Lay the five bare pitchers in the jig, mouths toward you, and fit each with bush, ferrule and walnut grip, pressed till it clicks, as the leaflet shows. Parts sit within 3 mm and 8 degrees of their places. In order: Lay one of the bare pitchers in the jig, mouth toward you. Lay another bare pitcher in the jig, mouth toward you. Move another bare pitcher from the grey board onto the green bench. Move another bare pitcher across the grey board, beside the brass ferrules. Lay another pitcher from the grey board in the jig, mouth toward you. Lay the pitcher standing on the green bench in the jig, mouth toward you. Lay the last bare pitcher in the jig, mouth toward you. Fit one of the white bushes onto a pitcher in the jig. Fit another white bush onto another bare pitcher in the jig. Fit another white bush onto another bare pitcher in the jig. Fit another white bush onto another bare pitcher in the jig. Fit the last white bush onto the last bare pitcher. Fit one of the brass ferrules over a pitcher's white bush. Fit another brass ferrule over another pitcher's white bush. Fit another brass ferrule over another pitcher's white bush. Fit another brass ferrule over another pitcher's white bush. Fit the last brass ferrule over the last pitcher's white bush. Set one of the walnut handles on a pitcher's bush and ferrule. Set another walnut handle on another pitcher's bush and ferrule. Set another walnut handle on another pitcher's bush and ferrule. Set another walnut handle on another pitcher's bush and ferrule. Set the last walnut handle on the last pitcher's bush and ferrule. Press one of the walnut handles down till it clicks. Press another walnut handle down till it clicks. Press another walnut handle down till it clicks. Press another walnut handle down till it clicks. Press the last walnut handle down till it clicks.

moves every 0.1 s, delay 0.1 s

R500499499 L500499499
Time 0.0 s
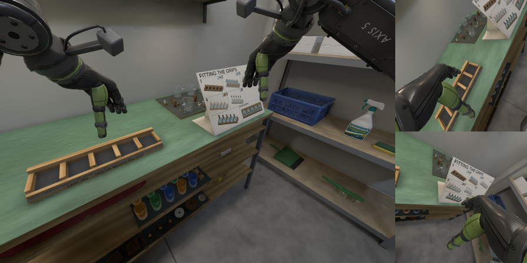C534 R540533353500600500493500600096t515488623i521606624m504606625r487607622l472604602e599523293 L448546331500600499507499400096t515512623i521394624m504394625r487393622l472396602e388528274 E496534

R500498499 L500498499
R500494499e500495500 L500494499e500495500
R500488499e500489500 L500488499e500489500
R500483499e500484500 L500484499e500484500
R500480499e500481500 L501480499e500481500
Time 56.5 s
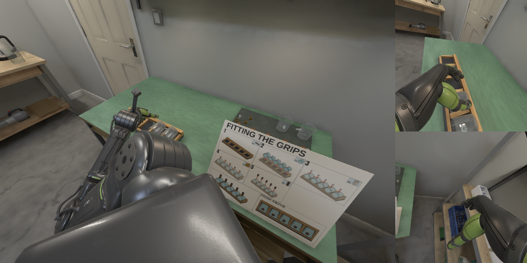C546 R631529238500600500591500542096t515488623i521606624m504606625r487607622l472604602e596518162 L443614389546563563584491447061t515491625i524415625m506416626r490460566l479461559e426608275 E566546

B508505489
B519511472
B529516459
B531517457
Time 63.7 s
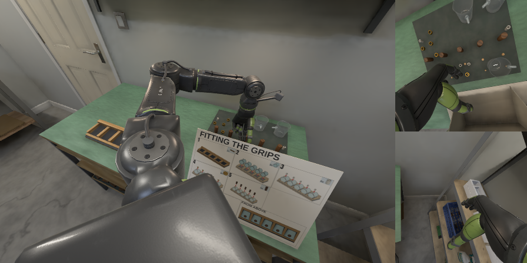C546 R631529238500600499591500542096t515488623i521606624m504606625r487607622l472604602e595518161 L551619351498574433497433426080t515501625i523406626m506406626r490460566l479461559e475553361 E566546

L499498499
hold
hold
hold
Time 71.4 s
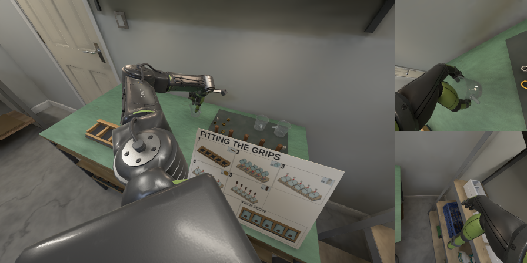C546 R631529237500600499591500542096t515488623i521606624m504606625r487607622l472604602e596518161 L496632422469595496510500401055t515489624i524419625m507419625r489458556l478458551e456556356 E566546

L500513499
L501506498
L500503498
hold
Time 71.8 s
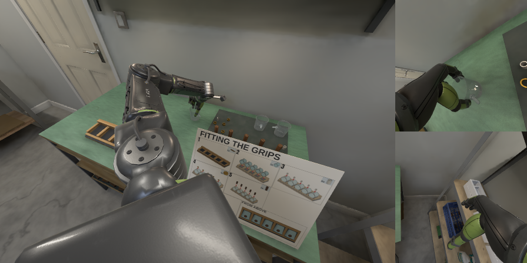C546 R631529237500600500591500542096t515488623i521606624m504606625r487607622l472604602e596518161 L496637423469595497510500401055t515489624i524419625m507419625r489458556l478458551e458556357 E566546

Lt504464491r500499500
hold
hold
hold
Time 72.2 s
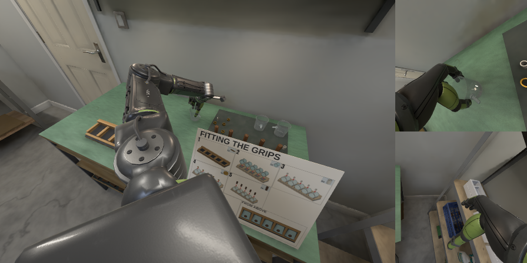C546 R631529237500600500591500542096t515488623i521606624m504606625r487607622l472604602e596518161 L496637423469595497510500401055t517489624i524419625m507419625r490457556l478458551e458556357 E566546

hold
hold
L500498498
hold
L500497498
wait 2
L499503499
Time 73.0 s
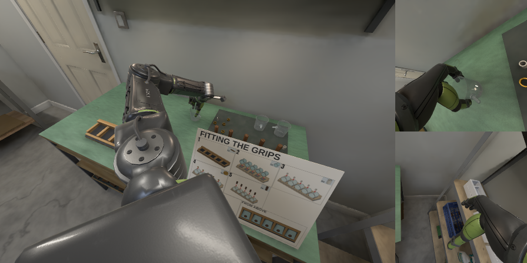C546 R631529237500600500591500542096t515488623i521606624m504606625r487607622l472604602e596518161 L496637422469595497510500401055t517489624i524419625m507419625r490457556l478458551e458556357 E566546

L499508499t502465491
L500507499
L501504499
L500502498
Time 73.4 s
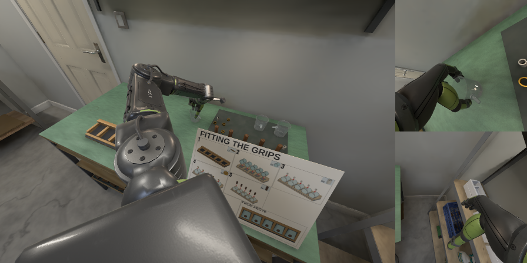C546 R631529237500600499591500542096t515488623i521606624m504606625r487607622l472604602e596518161 L496640422469595497510500401055t517489624i524419625m507419625r490457556l478458551e460556358 E566546

L499500498t501473495i498514498m499514497
Lt501491500i499505500m500505500
L499500499t500501500i500499500m500499500
Lt501503500i501497500m501497500
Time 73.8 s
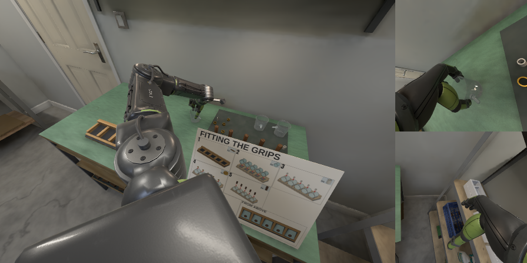C546 R631529237500600500591500542096t515488623i521606624m504606625r487607622l472604602e596518161 L496640422469595497510500401057t516490624i524418625m506418626r490457556l478458551e460556358 E566546

Lt501504500i501495500m500495500
Lt500514500i500485500m500485500r500502503l500501504
Lt499511500i499489500m500489500r501503504l500501503
Lt499506500i499495500m500494500r500501505l501502505
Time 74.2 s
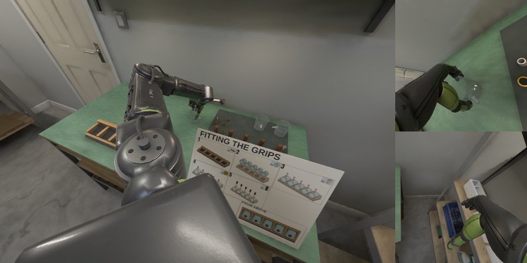C546 R631529238500600499591500542096t515488623i521606624m504606625r487607622l472604602e596518161 L496641422469595497510500401077t516499625i524407626m506407626r490458558l478459553e460556358 E566546

Lt499500500r500501503l500500503
L500498499t499498500i500501500m500501500l500499503
Lr500500502l500500503
Lr500500502
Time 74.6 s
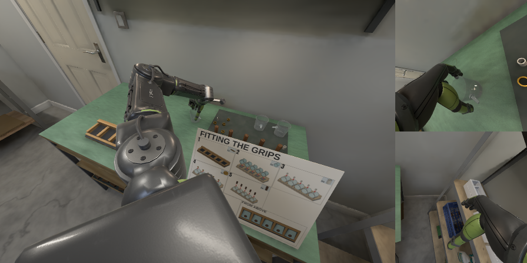C546 R631529237500600500591500542096t515488623i521606624m504606625r487607622l472604602e596518161 L496641422469595497510500401081t515501624i524406626m507405626r490460562l478459557e460556358 E566546

Lr500500502
L500497499r500500502
L499489498r500500502
L499479498r500500502l501501501
L499470498
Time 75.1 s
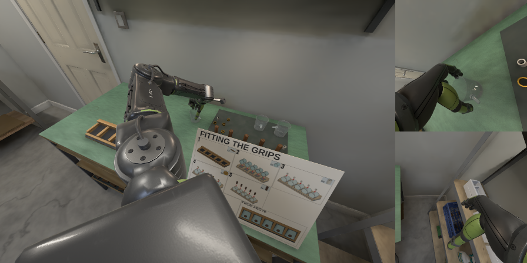C546 R631529237500600499591500542096t515488623i521606624m504606625r487607622l472604602e596518161 L496638422469595497510500401080t515501624i524406626m507405626r490460565l478460559e458556357 E566546

L503466498500501500500
L520471493500506500500
L538478488500511500500
L551487484500514500500
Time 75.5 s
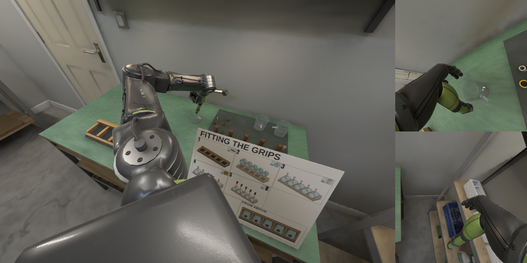C546 R631529237500600500591500542096t515488623i521606624m504606625r487607622l472604602e596518161 L503625421469595499504500400080t515501624i524406626m507405626r490460566l479461560e457555357 E566546

L556495483500516500500
L557498482500517500500
Re500500500 L557498482500517500500e533493507
L556498482500517500500e536492506
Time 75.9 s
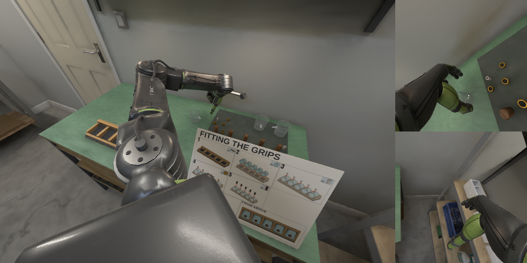C546 R631529238500600499591501542096t515488623i521606624m504606625r487607622l472604602e596518161 L527624414470595506479500402080t515501624i524406626m507405626r490460566l479461560e470553360 E566546

L556497483500517500500
L556499482500517500500
L557499482500516499500
L557498482500516499500
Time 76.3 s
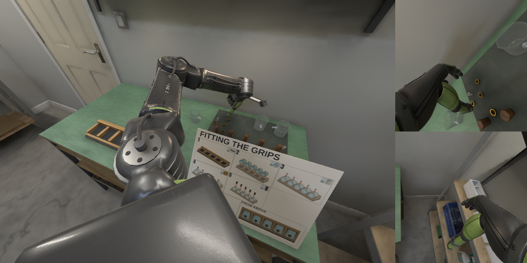C546 R631529237500600500591500542096t515488623i521606624m504606625r487607622l472604602e596518161 L552624407472595514455499411080t515501624i524406626m507405626r490460566l479461560e486552361 E566546

L556498482501517500500e541499496
L556498482501517500500e542497493
L556497483500517499500
L556497483500517499500
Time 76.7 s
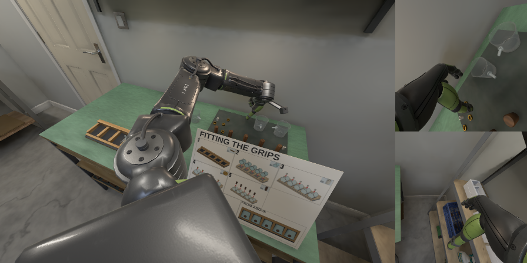C546 R631529237500600499591500542096t515488623i521606624m504606625r487607622l472604602e596518161 L578624400476595520434499425080t515501624i524406626m507405626r490460566l479461560e504551359 E566546

L556498482500517499500
L554498483500516499500
L549498484501514499500
L541500487501512499500
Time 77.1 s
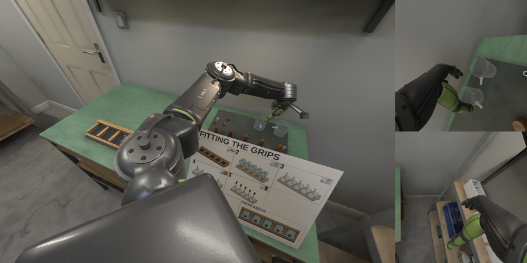C546 R631529237500600499591500542096t515488623i521606624m504606625r487607622l472604602e595518161 L603624394482595525417499444080t515501624i524406626m507405626r490460566l479461560e521555352 E566546

L532501490500510499500
L517505494500506499500
L506507497
L500506499501501500500
